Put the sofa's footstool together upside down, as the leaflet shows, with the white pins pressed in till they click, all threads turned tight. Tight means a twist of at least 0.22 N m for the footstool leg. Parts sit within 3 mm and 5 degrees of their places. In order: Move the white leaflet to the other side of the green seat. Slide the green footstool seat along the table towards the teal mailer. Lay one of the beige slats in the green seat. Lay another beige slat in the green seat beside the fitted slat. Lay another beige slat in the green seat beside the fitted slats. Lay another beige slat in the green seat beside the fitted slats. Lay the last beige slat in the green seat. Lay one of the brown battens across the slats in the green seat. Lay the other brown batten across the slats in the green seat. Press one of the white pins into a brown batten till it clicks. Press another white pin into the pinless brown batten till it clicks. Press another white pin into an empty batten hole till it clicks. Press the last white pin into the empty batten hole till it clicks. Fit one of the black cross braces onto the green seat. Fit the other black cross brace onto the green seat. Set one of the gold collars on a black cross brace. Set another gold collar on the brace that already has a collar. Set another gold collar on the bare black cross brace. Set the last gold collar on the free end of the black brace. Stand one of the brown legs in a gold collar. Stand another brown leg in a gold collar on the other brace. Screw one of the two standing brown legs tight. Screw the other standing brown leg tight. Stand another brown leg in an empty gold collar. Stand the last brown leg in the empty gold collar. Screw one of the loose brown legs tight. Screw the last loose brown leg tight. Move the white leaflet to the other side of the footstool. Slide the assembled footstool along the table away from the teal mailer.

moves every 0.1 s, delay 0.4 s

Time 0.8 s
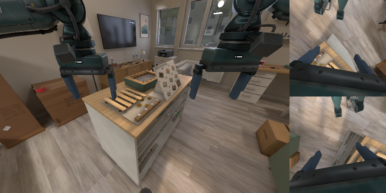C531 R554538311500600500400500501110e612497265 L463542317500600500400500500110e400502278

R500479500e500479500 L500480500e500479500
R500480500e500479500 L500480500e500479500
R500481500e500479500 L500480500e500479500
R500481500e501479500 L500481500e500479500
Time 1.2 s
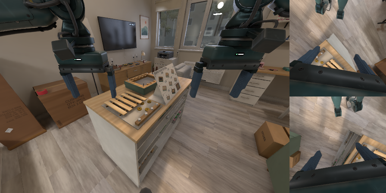C531 R554537311500600500400500501110e611496265 L463540317500600500400500500110e400502278

R500485500e501480500 L500485500e499480501
R500492500e501488500 L500492500e499489501
Le499497500
hold
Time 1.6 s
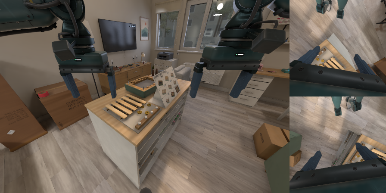C531 R554537311500600500400500501110e611495265 L463541317500600500400500500110e400501278

hold
hold
R500498500 L500498500
R500493500e500493500 L500493500e500493500
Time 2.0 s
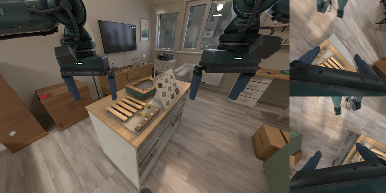C531 R555539312500600500400500501110e612496265 L463542317500600500400500500110e400501279

R500486500e500486500 L500486500e500485500
R500483500e500482500 L500483499e500482500
R500488500e501487500 L500488499e500487500
R500495500
hold
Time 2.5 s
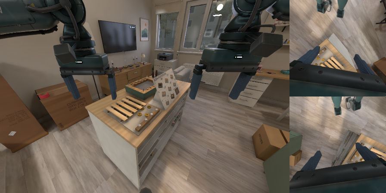C531 R554538311500600500400500501110e612495265 L463542317500600500400500500110e400500278

L500500501
hold
hold
hold
